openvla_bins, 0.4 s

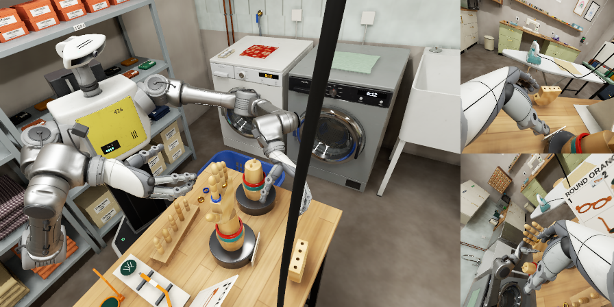R -130 20 625, 67 -31 67, 67 64 -38, 104, tips 9 -10 133, 25 112 135, 7 113 135, -11 113 131. L 136 137 733, -30 94 -13, -89 -23 40, 87, tips 10 1 134, 25 -102 136, 6 -103 135, -12 -104 131. Base. Camera 728, -12 -75 -65

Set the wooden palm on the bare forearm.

128 128 128 128 128 128 255 128 128 128 128 128 128 128 128 128 128 128 128 151 166 92 124 126 126 142 130 118 128 128 139 128 128 139 128 128 140 128 128 128 128
